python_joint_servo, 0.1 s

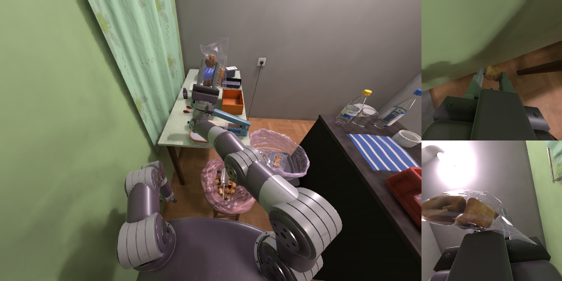R joints -36 18 69 22 21 -97 157, 530 55 1243, 37 -16 92, -10 97 22, 39. L joints 22 88 35 62 34 -42 5, 383 410 409, 29 52 -80, 87 -49 0, 38. Torso joints 552. Base. Head 5 48. Camera 21 9 1426, 67 6 -74, 9 -100 0
right.servo_j([-0.625, 0.321, 1.203, 0.391, 0.358, -1.692, 2.746])
right.gripper.move(0.039)
left.servo_j([0.387, 1.543, 0.618, 1.087, 0.594, -0.726, 0.094])
left.gripper.move(0.038)
torso.move(0.552)
base.move(0.000, 0.000, 0.000)
head.move(0.087, 0.838)

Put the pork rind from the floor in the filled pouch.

right.servo_j([-0.625, 0.322, 1.208, 0.390, 0.358, -1.697, 2.747])
right.gripper.move(0.038)
left.servo_j([0.388, 1.554, 0.614, 1.074, 0.597, -0.722, 0.089])
left.gripper.move(0.036)
torso.move(0.572)
